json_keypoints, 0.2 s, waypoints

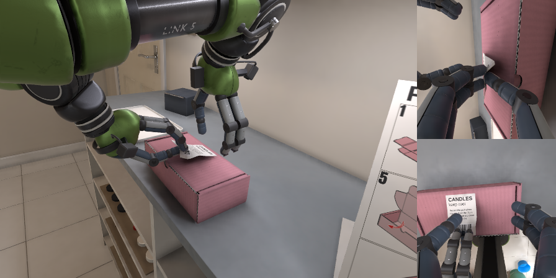R 545 -65 127, 8 2 -100, -4 -100 -2, 72, tips 0 -45 146, 12 44 147, -12 44 147. L 493 -11 91, 90 -18 -39, -37 13 -92, 0, tips 0 4 145, 12 -8 146, -12 -7 146. Base. Camera 277 -385 313, 56 71 -42, 80 -60 5
{"right": {"points": [535.0, -67.7, 246.2, 546.6, -19.3, 127.7, 543.2, -110.9, 125.5], "thumb": [0.0, -44.8, 145.7], "index": [11.5, 43.8, 146.7], "middle": [-11.5, 44.0, 146.8]}, "left": {"points": [385.3, 11.5, 138.4, 489.6, -9.4, 82.1, 497.1, -12.0, 100.4], "thumb": [0.0, 4.4, 145.2], "index": [11.5, -8.1, 146.4], "middle": [-11.5, -7.2, 146.3]}, "base": [0.0, 0.0, 0.000]}

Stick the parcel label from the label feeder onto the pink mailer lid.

{"right": {"points": [545.5, -44.4, 246.0, 550.8, 4.4, 127.3, 547.3, -87.4, 124.9], "thumb": [0.0, -45.1, 145.8], "index": [11.5, 43.9, 146.7], "middle": [-11.5, 43.9, 146.9]}, "left": {"points": [398.1, 10.8, 154.2, 489.3, -9.8, 78.3, 500.2, -12.4, 94.8], "thumb": [0.0, -2.1, 142.7], "index": [11.5, 0.4, 142.7], "middle": [-11.5, -1.1, 144.0]}, "base": [0.0, -0.1, 0.000]}
